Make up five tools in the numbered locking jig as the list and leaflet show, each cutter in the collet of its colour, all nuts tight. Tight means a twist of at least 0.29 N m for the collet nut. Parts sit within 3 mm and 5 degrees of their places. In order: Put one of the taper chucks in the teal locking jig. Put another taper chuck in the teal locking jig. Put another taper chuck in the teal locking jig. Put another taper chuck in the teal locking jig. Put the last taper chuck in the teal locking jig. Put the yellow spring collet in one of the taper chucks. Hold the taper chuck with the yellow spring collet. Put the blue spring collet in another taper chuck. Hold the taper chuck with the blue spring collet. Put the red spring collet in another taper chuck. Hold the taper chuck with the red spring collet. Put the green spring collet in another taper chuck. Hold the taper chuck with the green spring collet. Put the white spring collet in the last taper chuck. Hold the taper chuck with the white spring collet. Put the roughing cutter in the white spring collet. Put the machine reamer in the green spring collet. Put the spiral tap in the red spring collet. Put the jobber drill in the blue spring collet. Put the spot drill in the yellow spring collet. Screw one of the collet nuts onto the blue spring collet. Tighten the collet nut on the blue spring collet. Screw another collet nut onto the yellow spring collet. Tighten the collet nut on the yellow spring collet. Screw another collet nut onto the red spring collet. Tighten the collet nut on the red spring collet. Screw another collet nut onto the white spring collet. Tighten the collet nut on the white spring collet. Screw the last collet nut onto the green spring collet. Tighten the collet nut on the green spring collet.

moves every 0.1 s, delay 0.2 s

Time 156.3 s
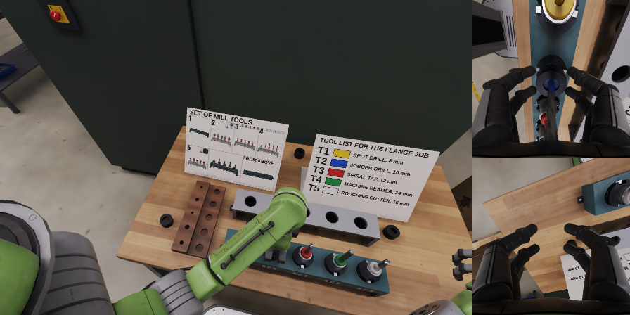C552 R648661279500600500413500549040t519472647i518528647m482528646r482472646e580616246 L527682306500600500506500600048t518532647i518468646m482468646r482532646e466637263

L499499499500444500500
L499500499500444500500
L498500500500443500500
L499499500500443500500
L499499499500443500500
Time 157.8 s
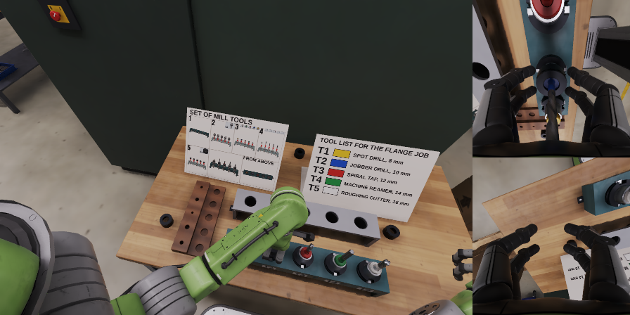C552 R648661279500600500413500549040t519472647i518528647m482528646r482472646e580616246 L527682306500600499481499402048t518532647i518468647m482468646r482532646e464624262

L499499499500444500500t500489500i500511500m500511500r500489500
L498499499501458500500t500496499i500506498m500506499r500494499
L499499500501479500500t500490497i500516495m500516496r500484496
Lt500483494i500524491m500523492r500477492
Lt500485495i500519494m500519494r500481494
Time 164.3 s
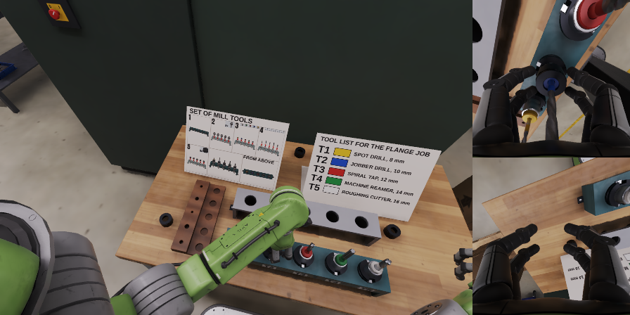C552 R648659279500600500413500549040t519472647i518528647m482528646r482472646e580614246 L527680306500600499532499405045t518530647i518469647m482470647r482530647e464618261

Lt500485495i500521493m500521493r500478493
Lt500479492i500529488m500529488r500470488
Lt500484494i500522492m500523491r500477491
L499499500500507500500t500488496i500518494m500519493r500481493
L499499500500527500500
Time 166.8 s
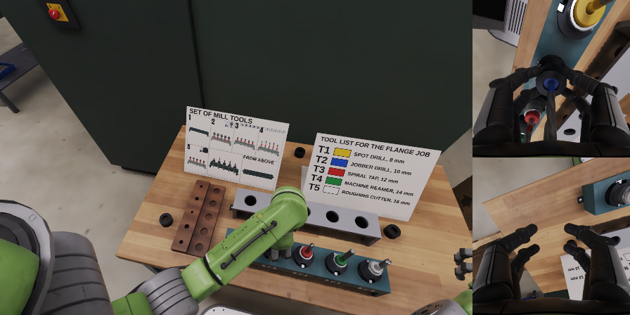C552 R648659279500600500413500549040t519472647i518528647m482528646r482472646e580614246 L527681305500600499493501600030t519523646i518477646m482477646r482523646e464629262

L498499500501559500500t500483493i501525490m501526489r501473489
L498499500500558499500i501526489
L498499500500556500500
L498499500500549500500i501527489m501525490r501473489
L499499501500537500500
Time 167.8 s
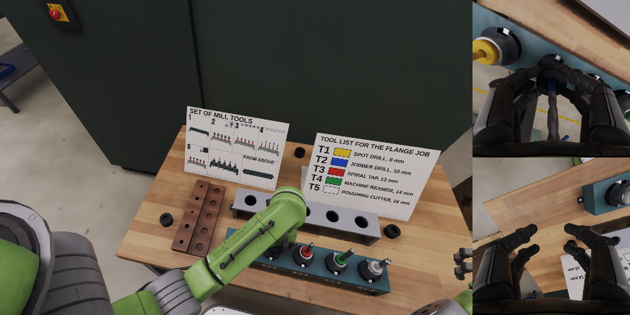C552 R648659279500600500413500549040t519472647i518528647m482528646r482472646e580614247 L527681306501600499598499521027t522520645i518477645m482479645r482522646e465634263

Li502522492m502520492r502477491
Li502522492m502520493r502478492
Li502522492m502520492r502478491
Lt498490496i502517494m502515494r502483494
L499499500500504500500t499497499i501506498m501505498r501494498
L499499501500505500500t500501500i500499500m500499500r500501500
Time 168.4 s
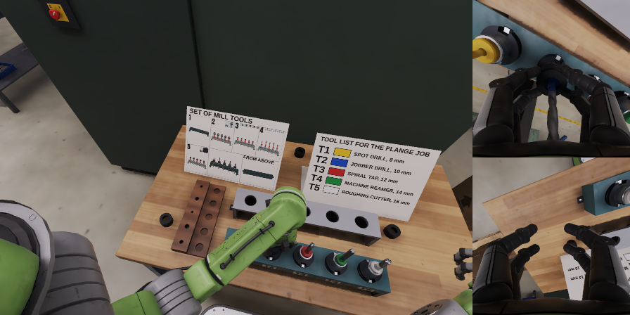C552 R648659279500600500413500549040t519472647i518528647m482528646r482472646e580614247 L527681305501600499597499523028t522521645i518477645m482479645r482522646e465634263

Lt499502500i500499500r500501500
Lt499502500i500499500m500499500r500501500
Lt499502500i500499500m500499500r500502500
Lt499506500i500495500m500494500r500506500
Lt499510500i500492500m500491500r500509500
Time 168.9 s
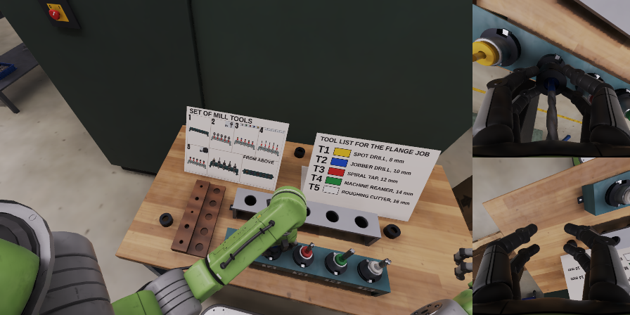C552 R648659279500600500413500549040t519472647i518528647m482528646r482472646e580614247 L527681306501600499598500519034t522524645i518474646m482476646r482525646e465634263

Lt498508501i500494501m500491501
Lt498504501i500497501m500495501r500504501
L499498499501499500500m500499501
L498493500501492500500
L497487502501483501500t499503500i500497500m500498500r500502500
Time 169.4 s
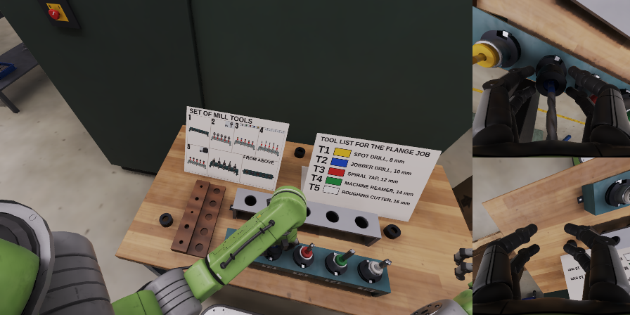C552 R648659279500600500413500549040t519472647i518528647m482528646r482472646e580614246 L527681306501600499598500519050t519533646i518467647m482466647r482534646e465634262

L493482508500472501500
L489480515500464500500
L484485524500459500500
L480492531500459500500
L477500535500459500500
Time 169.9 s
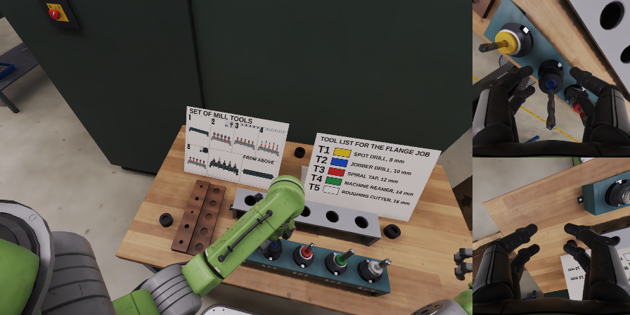C552 R648659279500600500413500549040t519472647i518528647m482528646r482472646e580614247 L524673310500600500581500559055t518536646i518464647m482464647r482535647e465630263

L475504535501459500500
L472507532501459500500
L468509528501459500500
L463510523501459500500
L460511518501459500500
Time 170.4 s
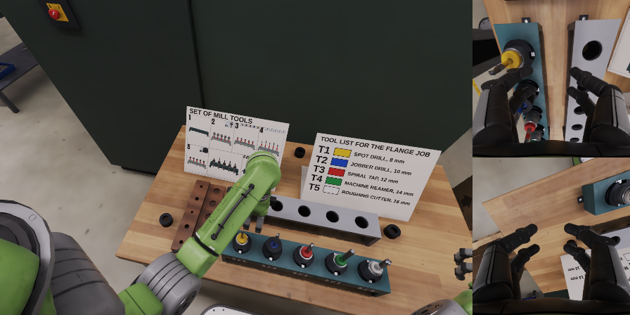C552 R648659279500600500413500549040t519472647i518528647m482528646r482472646e580614246 L512675328500600500521500598055t518536646i518464647m482464647r482536647e465627268

L458512515501459500500
L458512512500459501500
L457512509500459501500
L457512506501460500500
L456513504501459500500
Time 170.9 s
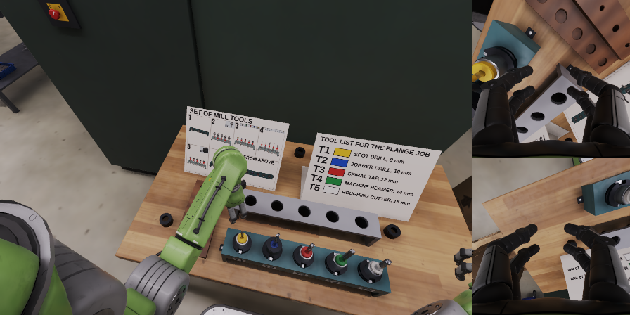C552 R648659279500600500413500549040t519472647i518528647m482528646r482472646e580614246 L492681337500600500450500586056t518536646i518464647m482464647r482536647e460627268

L456512503500459500500e491504492
L456512501500459501500e492504493
L456512501500459501500e493503493
L456513501500460501500e494501495
L456513501500459500500e495501497
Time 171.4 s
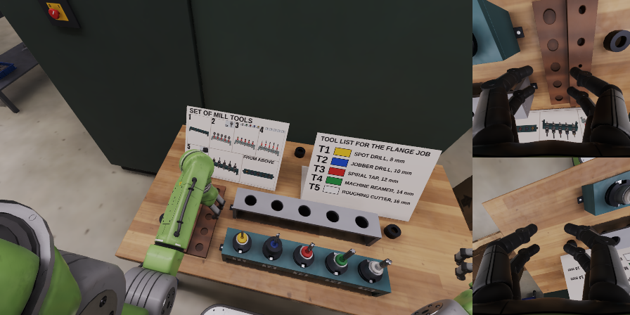C552 R648659279500600500413500549040t519472647i518528647m482528646r482472646e580614246 L470687339500600500405500531056t518536646i518464647m482464647r482536647e455628264

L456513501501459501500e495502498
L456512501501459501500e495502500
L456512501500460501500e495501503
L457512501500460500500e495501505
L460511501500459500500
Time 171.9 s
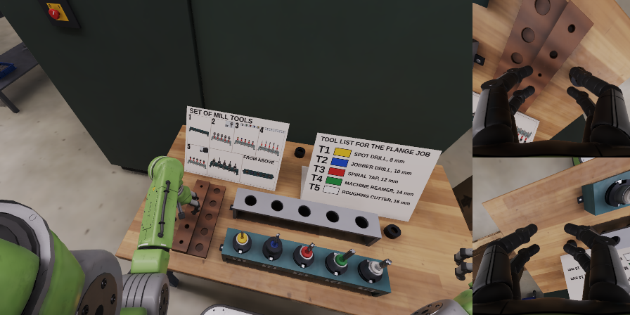C552 R648659279500600500413500549040t519472647i518528647m482528646r482472646e580614246 L448694340500600500409500459056t518536646i518464647m482464647r482536647e452629263

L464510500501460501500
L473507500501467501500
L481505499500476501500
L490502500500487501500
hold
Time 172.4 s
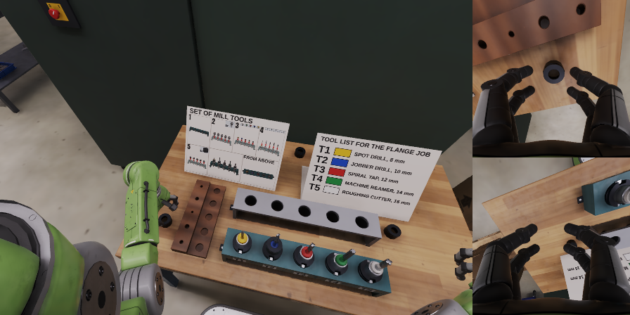C552 R648659279500600500413500549040t519472647i518528647m482528646r482472646e581614246 L431699340501600500453500412056t518536646i518464647m482464647r482536647e449629265

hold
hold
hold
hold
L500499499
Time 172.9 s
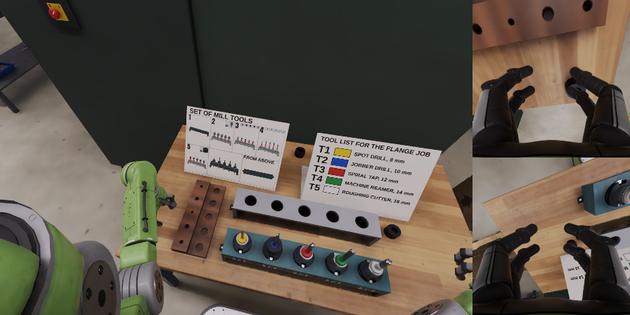C552 R648659279500600500413500549040t519472647i518528647m482528646r482472646e580614246 L429699341500600500460500409056t518536646i518464647m482464647r482536647e449629266

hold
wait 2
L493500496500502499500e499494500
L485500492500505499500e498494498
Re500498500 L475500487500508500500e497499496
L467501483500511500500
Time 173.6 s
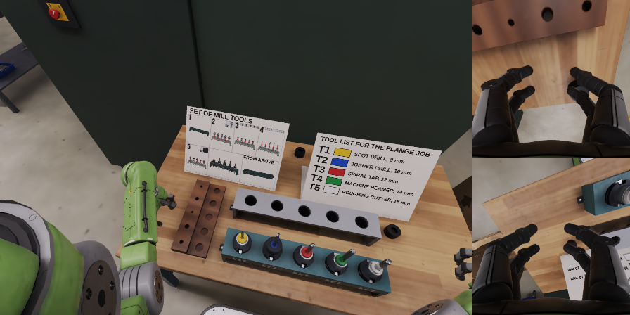C552 R648660279500600500413500549040t519472647i518528647m482528646r482472646e580614246 L429700340500600500458500409056t518536646i518464647m482464647r482536647e448629266

L463500482500512500500
L464500483500511500500
L472501486500509500500
L481500490500507501500
L490500495500504501500
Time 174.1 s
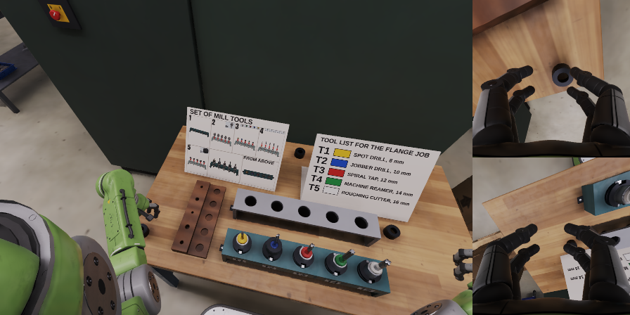C552 R648660279500600500413500549040t519472647i518528647m482528646r482472646e580614246 L413701333501600500443501418056t518536646i518464647m482464647r482536647e447630264

hold
hold
hold
L499507499t500499500i500502500m500502500r500498500
L499516499500500501500t500494499i500510498m500510498r500490498
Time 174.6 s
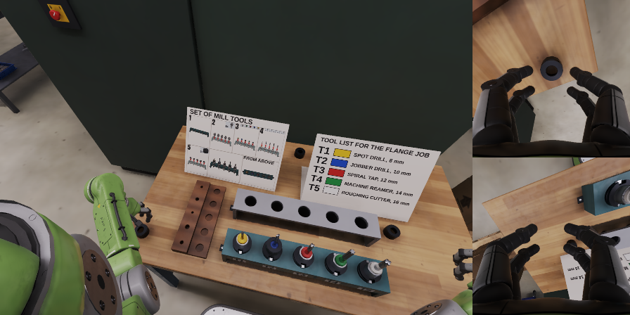C552 R648660279500600500413500549040t519472647i518528647m482528646r482472646e580614246 L408701331500600500438500422056t518536646i518464647m482464647r482536647e446630264

L499524499t500499500i500503500m500503500r500497500
L500528499t500493499i500510498m500510498r500490498
L500525500t500501501i500497501m500497501r500503501
L500519500t500499501i500501501m500501501r500499501
L499510499t500495501i500505501m500505501r500495501
